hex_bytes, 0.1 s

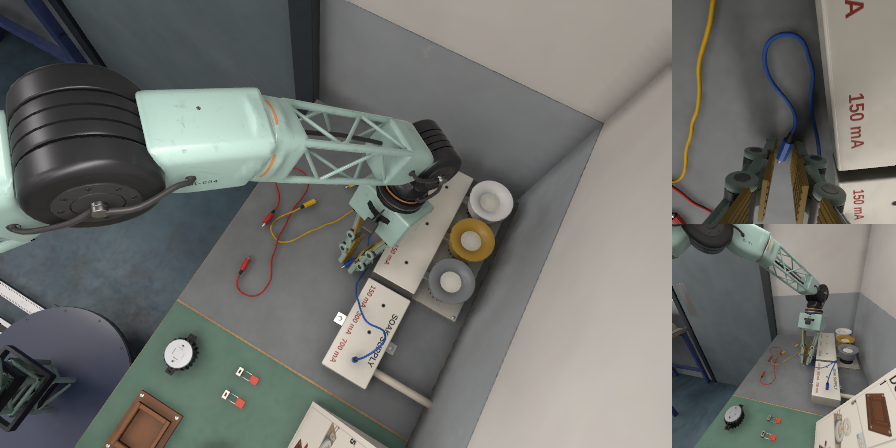R 72 939 245, -28 93 -26, 66 -1 -75, 18. Base. Camera 969, 4 94 33, 100 -4 0

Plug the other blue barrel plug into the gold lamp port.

817802801800800800E5F800800800
